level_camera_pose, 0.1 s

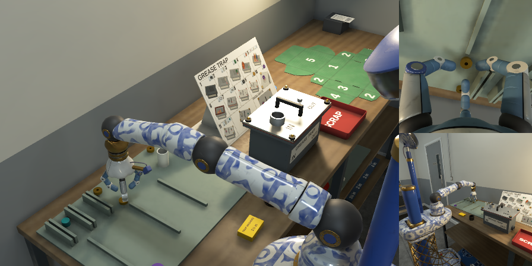R -249 1001 1062, 1 100 0, -73 0 -68, 40, tips 0 -28 133, 25 14 133, -25 14 132. Base. Camera 1057, 0 59 81, 100 1 0
R438750515501600500427500432040t500500500i500500500m500500500 B500500500

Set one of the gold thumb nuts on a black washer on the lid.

R437755515500600500427500432040
